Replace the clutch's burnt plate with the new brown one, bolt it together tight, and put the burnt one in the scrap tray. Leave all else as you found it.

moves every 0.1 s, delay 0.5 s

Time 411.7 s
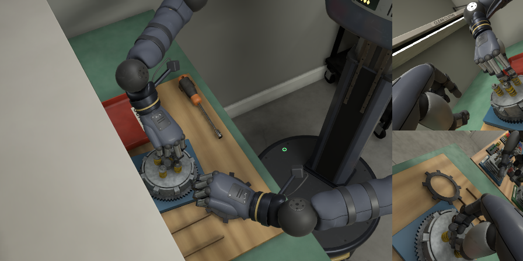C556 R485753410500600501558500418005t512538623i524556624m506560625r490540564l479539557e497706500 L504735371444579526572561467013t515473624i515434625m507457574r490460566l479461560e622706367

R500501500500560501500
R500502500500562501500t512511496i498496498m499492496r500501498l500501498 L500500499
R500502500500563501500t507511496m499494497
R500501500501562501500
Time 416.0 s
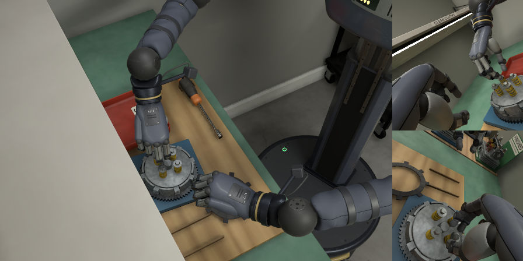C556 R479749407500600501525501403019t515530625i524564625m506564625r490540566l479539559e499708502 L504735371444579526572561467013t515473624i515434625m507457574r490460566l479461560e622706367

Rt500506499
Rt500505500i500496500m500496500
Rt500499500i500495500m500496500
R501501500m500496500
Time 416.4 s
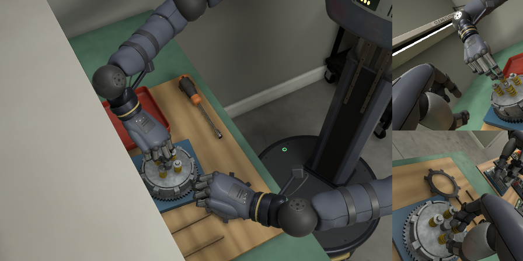C556 R476750406500600500582500443019t515530625i524564625m506564625r490540566l479539559e495702483 L504735371444579526572561467013t515473624i515434625m507457574r490460566l479461560e622706367

Rt500504499i500499500m500500499
Rt501509498i499499499m500499499r500500498l500500499
Rm500500499r500500497l500500498
R500500500500513500500i499498499m500498499l500500497
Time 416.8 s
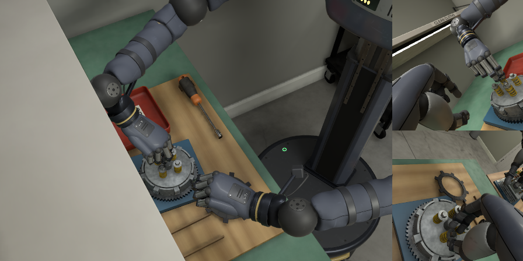C556 R476752406500600500588500453012t515533624i524561625m506560625r490540566l479539559e495700479 L504735371444579526572561467013t515473624i515434625m507457574r490460566l479461560e622706367

R500501500501537500500t501508498m500497499r500500497
R501501500500554500500t501508498i500497499r500500497l501501498
R501501500499558500500t501509497m500496499l501501498e515524549
R501501500499558500500t502510497i499496499r500501497l501501498e527532534
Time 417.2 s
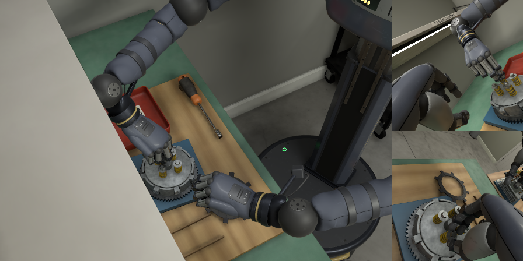C556 R476752406500600500588500452009t515534624i524558625m506558624r490540566l479539559e495701479 L504735371444579526572561467013t515473624i515434625m507457574r490460566l479461560e622706367

R501501500500557500500t502511497i499496499m500495498l500501498e532533521
R501501499500557500500t502512496m500494497r500501498l500501498
R501501499500557500500i499496499m500493497r500501498l500501498
R500501499500558500500e534527484
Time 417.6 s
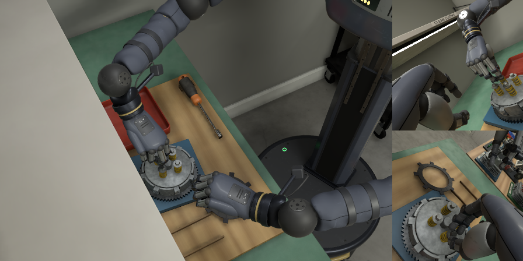C556 R476752406500600501558501419007t514536624i523558625m506558625r490540562l479539556e497706492 L504735371444579526571561467013t515473624i515434625m507457574r490460566l479461560e622706367

R500501499500560500500
R500501499500562500500t503512496i499496498r500501498l500500499
R500502499501562501500
R500501500501559500500t502509498i500497499m500494498e521502449
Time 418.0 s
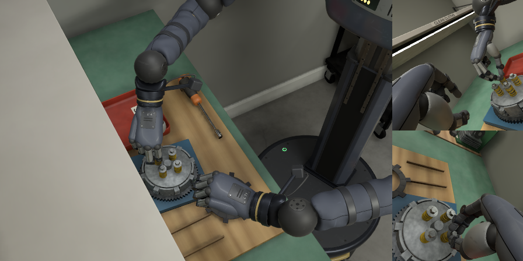C556 R476752406500600501480501402005t513537624i523556624m506559625r490541559l479541553e508718502 L504735371444579526572561467013t515473624i515434625m507457574r490460566l479461560e622706367

R500501500501547500500t501503499i500499500m500499499r500500501
R500501500501530500500t500499500i500501500m500501500r500499501l500500501
R500499500500505500500t500498500i500503500m500503500
R500498500500481500500t500496500i500504500m500504500
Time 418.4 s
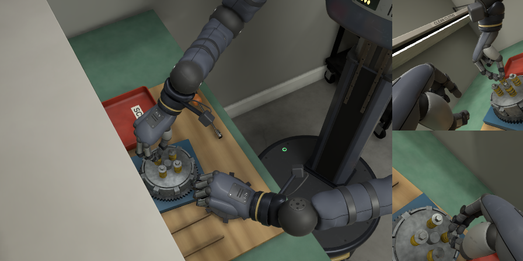C556 R476752406501600500413500451005t514537624i523556625m506559625r490542557l478542552e522728491 L504735371444579526572561467013t515473624i515434625m507457574r490460566l479461560e622706367

R499499501500459500500e483502539
R499499501500446500500t501497500i500503501m500501500r500500502l500500501
R500499501500440500500r500498503l501499504
R501499500499439500500t501498501i500502501r500499506l500499503
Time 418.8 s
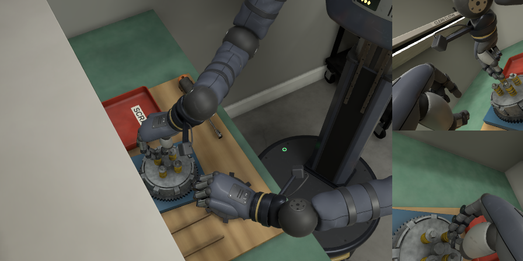C556 R476752406500600500401500516006t513537624i523556624m507560625r490542557l478542551e529728474 L504735371444579526572561467013t515473624i515434625m507457574r490460566l479461560e622706367

R500500500499440500500i500501500l501498505
R500499500499441499500t501499500r500499503
R499499500499443499500t501500500r500500502l501499503
R499499500499444499500r500500502l500500502
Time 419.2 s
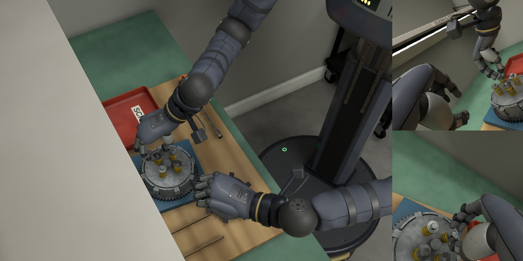C556 R476751406500600501406500467014t513533624i523560625m507563625r490541558l478541552e523728487 L504735371444579526572562467013t515473624i515434625m507457574r490460566l479461560e622706367

R499499500499444499500
R499499499499443499500
R500499499500441499500
R501499499500440500500t500502500i500499500m500498500
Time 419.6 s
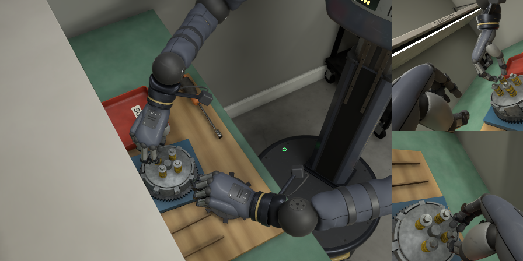C556 R477752406500600501465501406017t514531625i523562625m507563625r490540564l479539558e509719502 L504735371444579526571561467013t515473624i515434625m507457574r490460566l479461560e622706367

R501499499499448500500t500505500i500496500m500495500
R501501499500461499500t500505500m500494500
R500501500500486500500t500505500i500495500m500495500
R500501500500511500500t500503499i500499500m500499499
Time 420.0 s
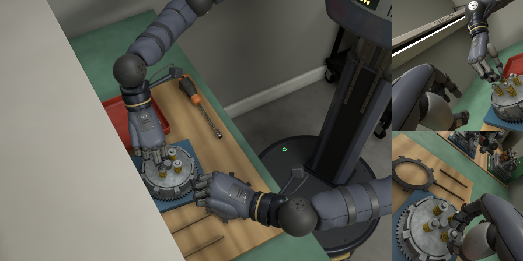C556 R476752406500600501545501411016t515531624i523562625m507563625r490540565l479539559e499709495 L504735371444579526572561467013t515473624i515434625m507457574r490460566l479461560e622706367

R500502501500534500500t500508497i500498499m499498498r500500499l500500498
R500502501501550500500t501513495i499496498m499495497r500500497
R501501501500558500500t502514495l501500497
R501501501500560500500i499495498m500494497r500500497e517525549
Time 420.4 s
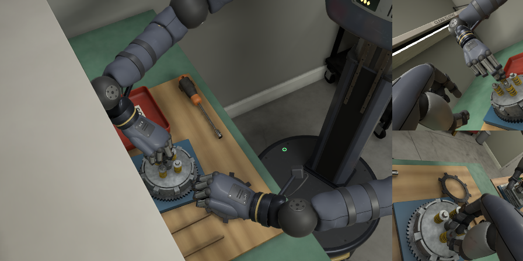C556 R476752406500600500593500464010t515534625i524559625m507559626r490540565l479539560e496699475 L504735371444579526572561467013t515473624i515434625m507457574r490460566l479461560e622706367

R502501500500559500500t502513496r500500497l501501498e526529535
R501501500500557500500m500493497l501500498e529529522
R501501500499557500500r500500497l500500498
R501501499500558501500
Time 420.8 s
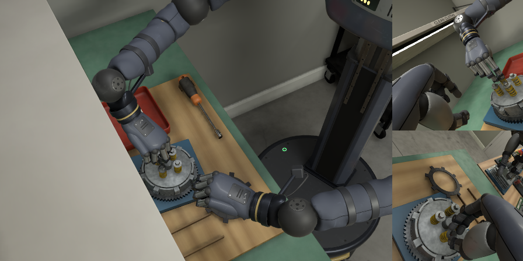C556 R476752406500600501572500431007t514536624i524557625m506558625r490540564l478539558e497705486 L504735371444579526572561467013t515473624i515434625m507457574r490460566l479461560e622706367

R501501499500559501500r499501497l500500498e536527480
R501501499500561500500
R501501499500562500500
R500501499500562500500t503512496r500501499l500501498e528509451
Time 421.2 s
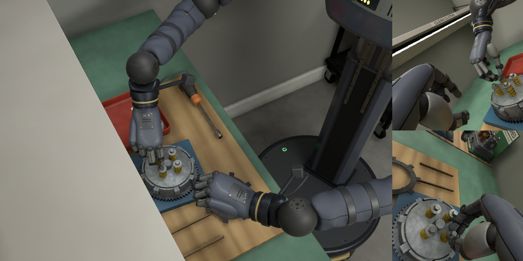C556 R476752406500600501496501400006t514537624i524556624m506558625r491540561l479540555e506716501 L504735371444579526572561467013t515473624i515434625m507457574r490460566l479461560e622706367

R500501499500557501500e514499454
R500501499500545501500
R500501499500530501500r500501499l500501499
R500501499500515500500
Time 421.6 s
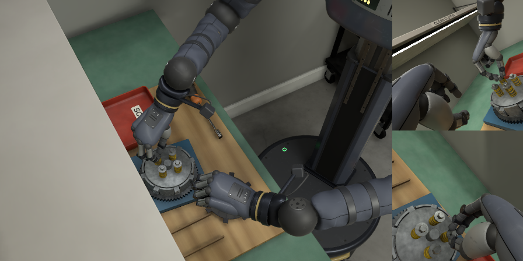C556 R476752406501600500423501437006t514537624i524557624m506559625r490540558l479540553e520727494 L504735371444579526572561467013t515473624i515434625m507457574r490460566l479461560e622706367

hold
hold
R500500500t502508498i499497499m500496498r500501500
R500500500500499500500t500501500i500499500m500499500r500501500
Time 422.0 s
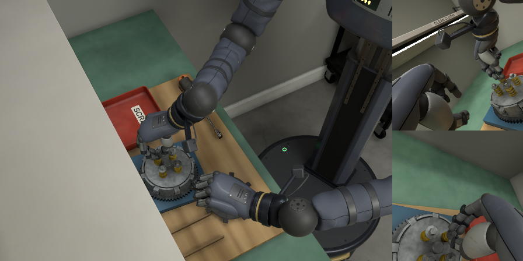C556 R476752406500600500400500510006t514537624i524556624m506558625r490541557l478541551e528728476 L504735371444579526572562467013t515473624i515434625m507457574r490460566l479461560e622706367

R500499500500489500500t500499500i500501500m500501500r500499500
R500498500499476500500t500497500i500503500m500503500r500499500e490502525
R499498500499460500500t500497500i500504500m500504500
R499499500500447500500i500502500
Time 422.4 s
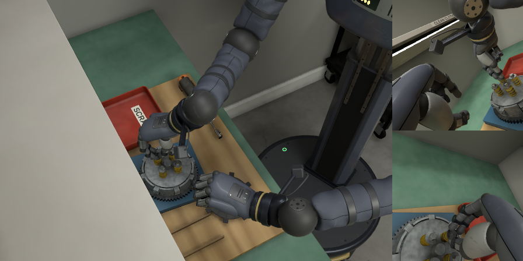C556 R476752406500600500403500523006t514537624i524557624m506559625r490542556l478541551e529727472 L504735371444579526572561467013t515473624i515434625m507457574r490460566l479461560e622706367

R500500501500440500500t501497500i500502500r500499502l501498502
R500499501499439500500r500499506l501498505e466482548
R500499500499440499500i500502501l500499504
R500499500499442499500l500499503
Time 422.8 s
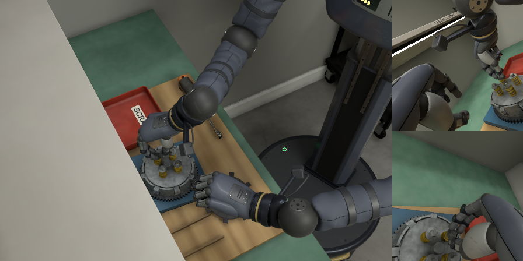C556 R477752406500600500400500506009t514535624i524558624m506561626r490542556l478541551e527728477 L504735371444579526572562467013t515473624i515434625m507457574r490460566l479461560e622706367

R499499500499443499500r500500502l500501503
R499499500499444499500r500500502l500500503
R498498500499445499500
R499499499499445499500r500500502l500500502
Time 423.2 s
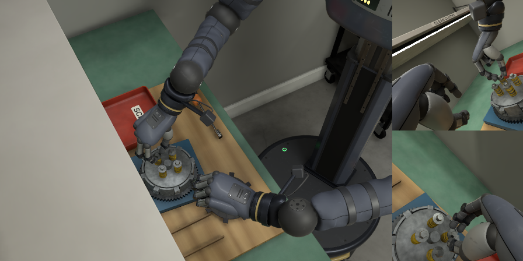C556 R477752406500600501428501431015t514532624i524561624m506563626r490541558l479540553e516724497 L504735371444579526572562467013t515473624i515434625m507457574r490460566l479461560e622706367

R499499499499443499500r500500502
R500499499499441500500l501500501
R501499499499447500500t500504501i500495500m500494500r500500501e491474449
R501501500500459500500
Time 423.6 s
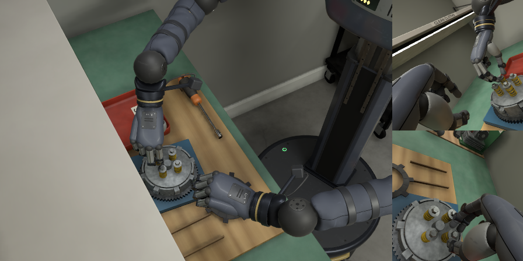C556 R477752406500600502503502400016t515531624i524562625m506563626r490541563l478540557e502712502 L504735371444579526572561467013t515473624i515434625m507457574r490460566l479461560e622706367

R500502501t500504500i500494500m500494500
R500501501500505500500t500502499i500499499m500499499
R500502501500529500500t501507497i499498499m500498498r500500499l500500499
R500502501500548500500t501513496i499496498m500495497r500500497l500500497
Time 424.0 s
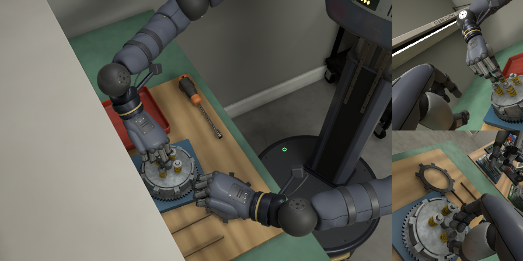C556 R476752406500600500576500435016t515531624i524562625m506563626r490541565l478540559e496704485 L504735371444579526572561467013t515473624i515434625m507457574r490460566l479461560e622706367

R500501501500558500500t502513496
R501501500500560500500t502506499i500499500m500497499r500500497e514523550
R501501500500558500500t502504499m499496498r499500497l500500498e526531535
R501501500500557500500e530532523
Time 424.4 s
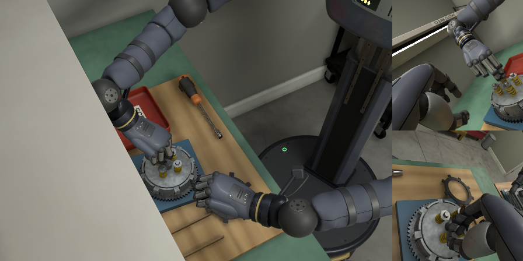C556 R476752406500600500592500461008t515534625i524557625m506557626r490541566l479540559e495699476 L504735371444579526571562467013t515473624i515434625m507457574r490460566l479461560e622706367

R501501500500557500500t502507498i500498499m500495498r500501498l500501498
R501501500500557500500t502508498e530527500
R501501500499558501500t502509497i499497499m500494498r500501499l500501499
R501501500500560501500t503510497m499493497r500501498l500500499
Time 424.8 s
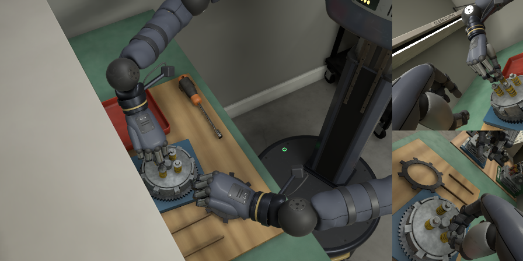C556 R476752406500600501540501408006t514536624i523556624m507559625r491540562l479540557e498708497 L504735371444579526572561467013t515473624i515434625m507457574r490460566l479461560e622706367

R501501500500562500500t503511497i499496499m499492497l500500498
R500502499500563500500t502512496i499495498r500501498l500501498
R500502500501559500500t502508498i499496499m500494498e522503449
R501501500501547500500t501503499i500499500m500499499r500500501l500500501
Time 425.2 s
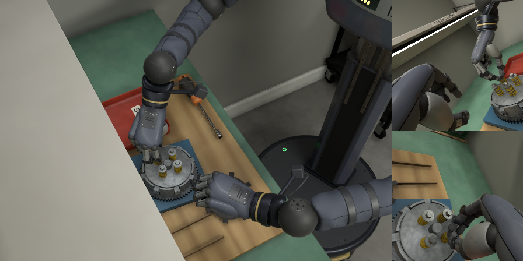C556 R476752406501600501460501408006t514536624i524555624m506559625r490541560l478540554e510720502 L504735371444579526572561467013t515473624i515434625m507457574r490460566l479461560e622706367

R501501500501531501500t500499500i500501500m500501500
R500500500500505500500t500497500i500503500m500503500
R500498501500480500500t500496500i500505500m500504500
R500498501500459500500e482501540
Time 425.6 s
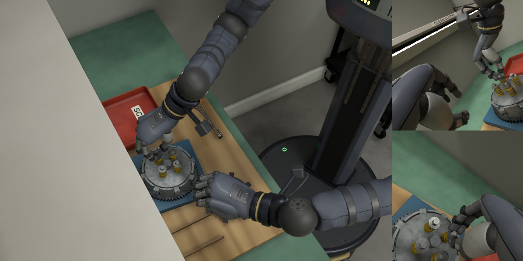C556 R476752406501600499404500472005t514537624i523556625m506558626r490542558l478541552e525729486 L504735371444579526572561467013t515473624i515434625m507457574r490460566l479461560e622706367

R499499501500446500500t501498500i500503500r500499502l500500501
R499500501500440500500t501498500i500502500r500499504l501498503
R500499500499439500500r500499505l501499502
R500499500499440499500r500499505l500500502
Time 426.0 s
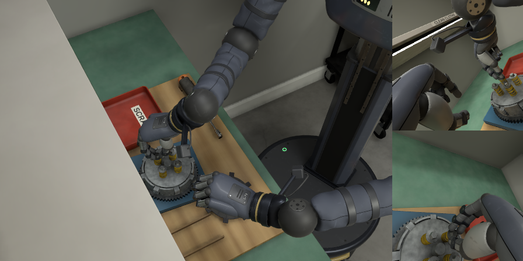C556 R476752406500600500401500515007t514536624i523557625m506560626r490542559l478541553e528728475 L504735371444579526572562467013t515473624i515434625m507457574r490460566l479461560e622706367

R500499500499442499500l500500502
R499498500499443499500
R499498499499444499500l500500502
R499499499499445499500
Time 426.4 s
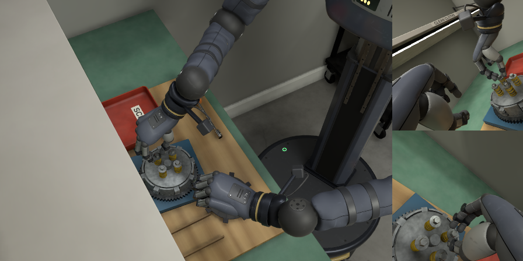C556 R476752406500600501416501446015t514532624i523561625m506563626r490541561l478540555e519726493 L504735371444579526572561467013t515473624i515434625m507457574r490460566l479461560e622706367

R499499499499445499500
R499499500499443499500l501499501
R500499499499441499500t501499501i500501501m501498500l501499501
R501500499499448500500t501503501i500497501m501494500e491473450
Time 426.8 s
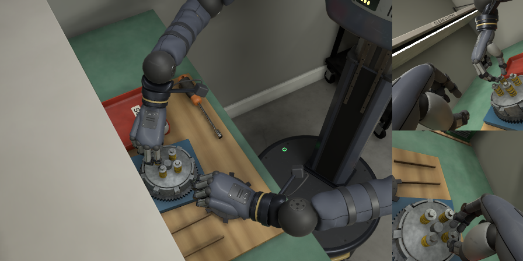C556 R477752406500600502485502401016t514532624i523562625m506563626r490540565l478540557e505715503 L504735371444579526572561467013t515473624i515434625m507457574r490460566l479461560e622706367

R501501499499460500500t500504500i500496500
R500501501500483500500t500506500i500494500m500495500
R500501501500508500500t500504499i500497499m500498499
R500501501501532501500t500509498i500496499m499496498r500500499l500500499
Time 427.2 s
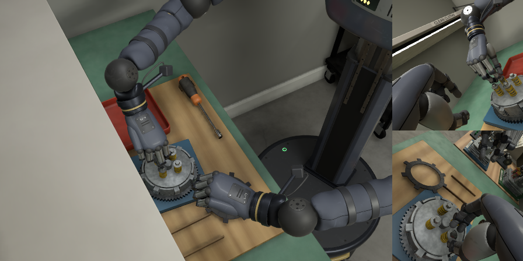C556 R476752406500600501562501421016t514532624i523562625m506563626r490540566l478540559e497706490 L504735371444579526572561467013t515473624i515434625m507457574r490460566l479461560e622706367

R500502501501549500500r500500497l500500498
R500502501500557500500t501509497i499497499m499495498l500500497
R501501501499558500500t502510497i499497499m500494498r500500497
R501501501499556500500t502511497r500500497l501501498e515519541
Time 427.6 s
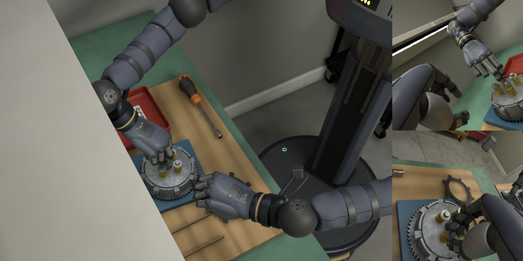C556 R476752406500600500594499466010t515533625i524559626m507557626r490540566l479539559e495698475 L504735370444579526572561467013t515473624i515434625m507457574r490460566l479461560e622706367

R501501500500554500500t502512497i499496499m500493497l501501498
R501502500500553500500t502512496m500492497r500500497l501501498
R501502500500553500500t503514495i499495498m500491496l500500498e523523504
R501502500500555500500r499501497l500500498
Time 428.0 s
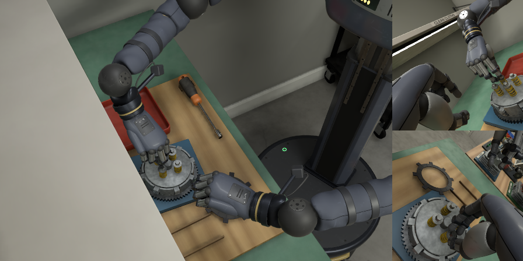C556 R476752406500600501558501418007t514535624i524556625m506557625r490540563l479539557e497705492 L504735371444579526572561467013t515473624i515434625m507457574r490460566l479461560e622706367

R501502500500558500500t503512496l500500498
R502502500500560500500l500501498
R501502499500562500500t502513496m499491496r500501499
R501502499500561500500
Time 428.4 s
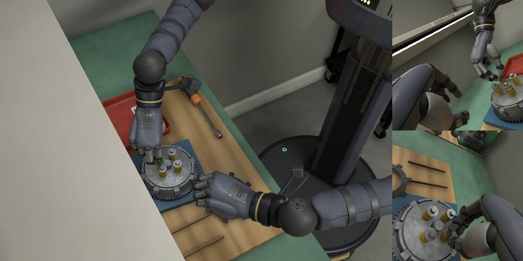C556 R476752406500600501483501401005t514536624i523555625m506558626r491540560l479540555e503712505 L504735371444579526572561467013t515473624i515434625m507457574r490460566l479461560e622706367

R502501499500551501500
R501501499501538501500t503514496r500501499l500501499
R501501499500522500500
R501501500500509500500
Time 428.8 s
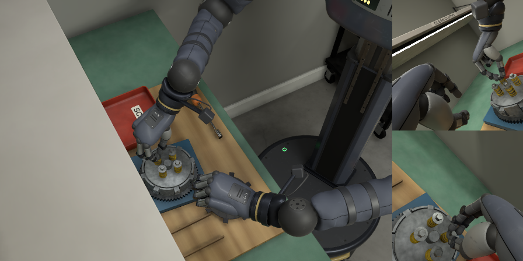C556 R476752406501600500416500445005t514536624i523556625m507558626r490541558l479540552e515723496 L504735371444579526572561467013t515473624i515434625m507457574r490460566l479461560e622706367

Rt503512496r500501499
Rt503510497i499496499
Rt502508497m499493497
Rt501504499i500498500m500497499
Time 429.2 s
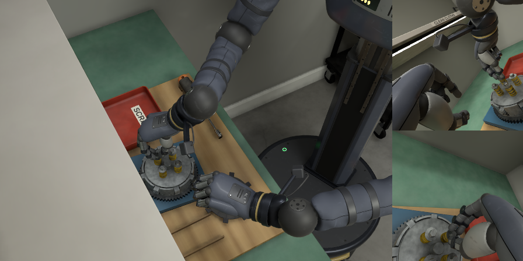C556 R476752406500600500401500515005t514536624i523555625m506558626r490542557l478541551e525726476 L504735371444579526572561467013t515473624i515434625m507457574r490460566l479461560e622706367

Rt500499500i500501500m500501500r500499500
Rt500498500i500502500m500502500
Rt500497500i500504500m500504500
Rt500496500i500505500m500505500
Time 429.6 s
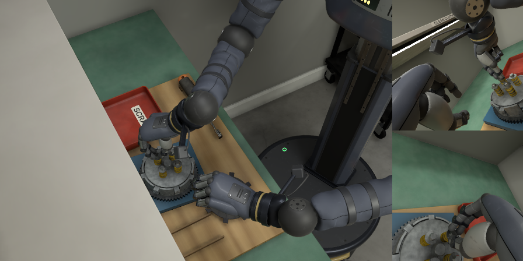C556 R476752406500600501403500523005t514537624i523556625m507558626r490543556l478542551e526726474 L504735371444579526572561467013t515473624i515434625m507457574r490460566l479461560e622706367

Rt500496500i500506500m500505500r500499504l500499503
Rt501497500i501506500r500499503
Ri501505500m500500499r500499507l501498506
R500498500499491500500i500500501l500499503
R500497500500479500500r500500503e490501522
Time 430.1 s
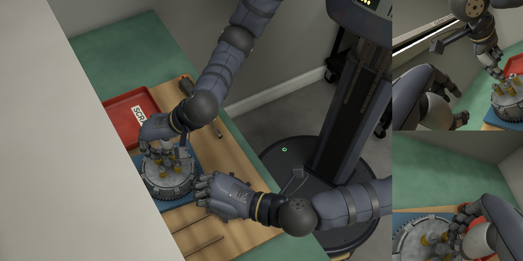C556 R477752406500600500403500523010t514534624i523558625m506561626r490542556l478542551e526726474 L504735371444579526572561467013t515473624i515434625m507457574r490460566l479461560e622706367

R499498501500463500500i500498500r500500502l500500502
R499499501500448500500r500500502
R500500501500441499500
R500499501499439499500r500500502l500500501e467480549
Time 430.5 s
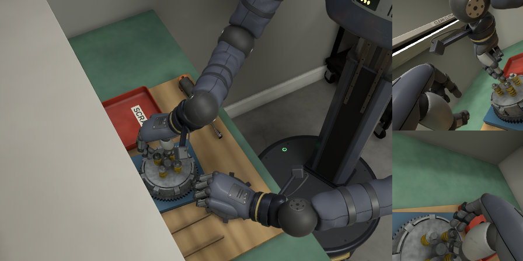C556 R476752406500600500402500522018t515531624i524565625m506564626r490540561l478540555e526726474 L504735371444579526572561467013t515473624i515434625m507457574r490460566l479461560e622706367

R500499500499441499500l500500501
R500499500499443500500
R500499499499445500500l501499501
R499499500499448499500
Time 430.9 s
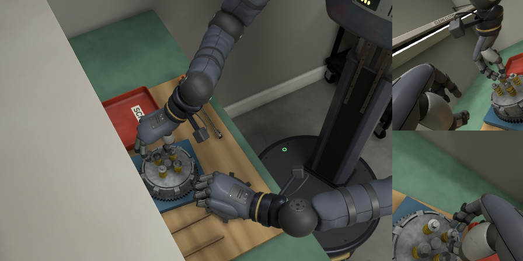C556 R476752406500600501407500462017t515531624i524563625m506563625r490540565l478540558e520726488 L504735371444579526571562467013t515473624i515434625m507457574r490460566l479461560e622706367

R499499500499449499500
R499499500499448499500
R500499499499447499500
R500499498499444499500
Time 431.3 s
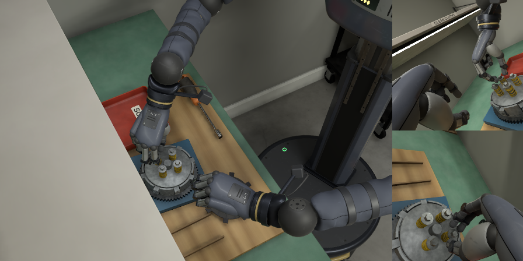C556 R477752406499600502467501405017t515531624i524563625m506563625r490540566l478540559e506716504 L504735371444579526572561467013t515473624i515434625m507457574r490460566l479461560e622706367

R500499499500442500500t500503500i500497500m500497500
R500500499500451500500t500505500i500496500m500495500
R501501500500466500500i500496500
R501502501500491500500t500504500i500495500m500495500
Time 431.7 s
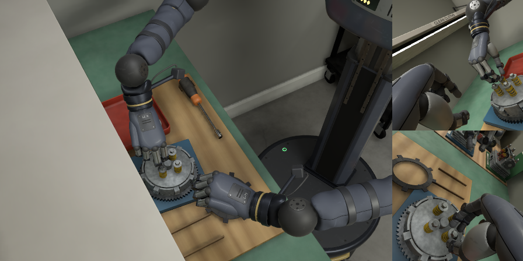C556 R476752406500600501541501409017t515531624i524563625m506563625r490540566l479539559e498707500 L504735371444579526572561467013t515473624i515434625m507457574r490460566l479461560e622706367

R500501501500515500500t500503499i499499500m500500499
R500502501500538500500t500508497i499498499m500498498r500500498l500501498
R500502501501553500500t502513495i499497498m500496497r500500497l500500497
R501501501500559500500t502513496i499496498m500495498l501500497
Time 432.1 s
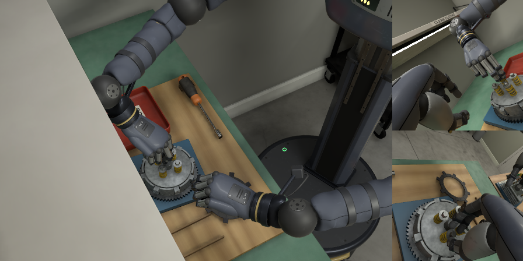C556 R476752406500600500592500461011t515533624i524560625m506560625r490540566l479539559e495699479 L504735370444579526572561467013t515473624i515434625m507457574r490460566l479461560e622706367

R502501500500559500500t503512496m499494497r500500497l501500498e517524546
R501501500500557500500r499500497l501501498e523526533
R501501500500555500500m499493497l500500498
R501501500499555501500r500500497l500500498e524523511
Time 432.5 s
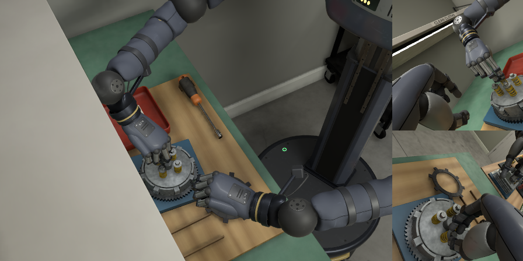C556 R476752406500600500576500435008t514535624i523557625m506559625r491540565l479539558e495702483 L504735371444579526572561467013t515473624i515434625m507457574r490460566l479461560e622706367

R500501499499555501500
R500501499500557500500i500496499r500501497l500501498
R500501499500559500500
R500501500500561501500
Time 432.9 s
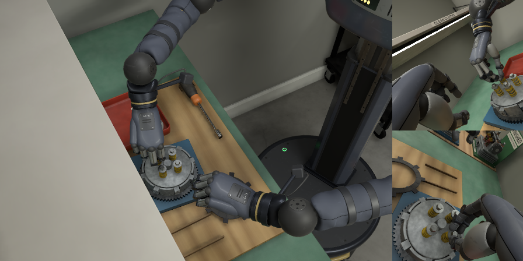C556 R476752406501600501503501400006t513537623i523557624m506560625r490540561l479540555e501711501 L504735371444579526572561467013t515473624i515434625m507457574r490460566l479461560e622706367

R500501500500562501500r500501498l500501499
R500501500501558500500t501506498i499498499m500496498r500501499
R500501500501545500500t500501500i500499500m500499500r500500501l500500501
R500500500501526501500t500499500i500501500m500501500r500499501l500499501
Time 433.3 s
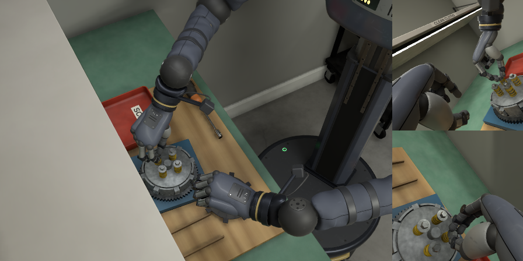C556 R476752406501600500430501429005t514537623i523556624m506559625r490541558l479540553e512721501 L504735371444579526572561467013t515473624i515434625m507457574r490460566l479461560e622706367

R500499501500500501500t500497500i500503500m500503500
R500498501500476500500
R499498501500456500500e479499543
R499498501500444500500t501498500i500502500r500500502l501500501
